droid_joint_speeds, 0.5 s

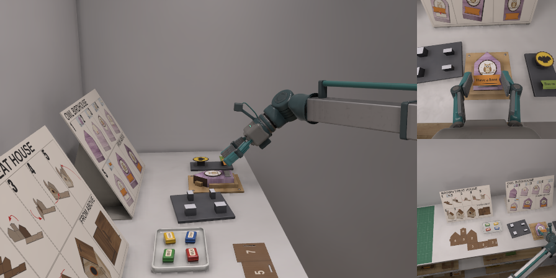R joints -31 87 271 257 46 -66 108, 895 675 84, -1 76 -65, 100 2 0, 59. Torso joints 623. Camera -326 796 442, 97 -5 -24, -6 -100 0

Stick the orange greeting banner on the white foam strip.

[0.00, -0.01, 0.000, 0.000, 0.00, 0.01, 0.00, 0.43, 0.000]
